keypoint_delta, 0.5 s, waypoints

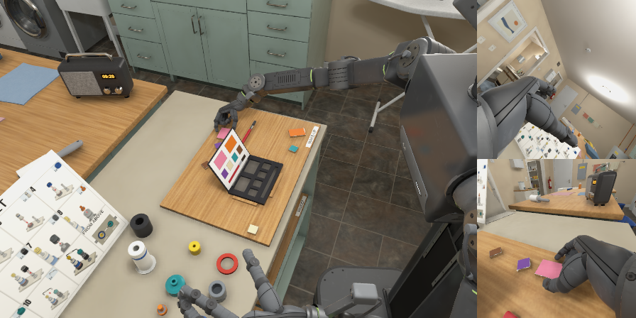R -111 833 909, -22 73 -65, -95 0 32, 27, tips 13 13 104, 13 67 105, 5 37 63, -8 34 56, -18 33 50. L -53 411 184, -63 -10 77, 72 29 62, 81, tips 13 10 103, 18 -89 104, 3 -89 105, -11 -90 102, -24 -88 86. Base. Camera 862, -5 73 68, 100 7 0

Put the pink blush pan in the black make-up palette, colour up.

R500507499504499499496499502t500499500i500501500m500500500r501500500l499500500 L500500500500500500500500500 B500500500
